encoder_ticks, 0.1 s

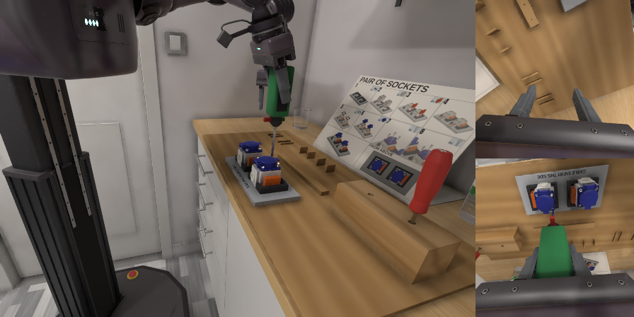R joints 112 9 -102 96 -68 3 150, 497 73 236, 30 17 -94, -48 88 0, 42. L joints 123 57 -135 104 -74 9 -140, 463 355 152, 0 9 -100, -100 2 0, 60. Torso joints 837. Base. Camera 512 -476 317, -17 90 -41, 98 21 5
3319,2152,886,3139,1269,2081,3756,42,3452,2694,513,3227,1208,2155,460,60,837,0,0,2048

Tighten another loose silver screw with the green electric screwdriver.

3310,2150,880,3139,1275,2073,3759,32,3451,2692,513,3224,1208,2157,459,60,836,0,0,2048
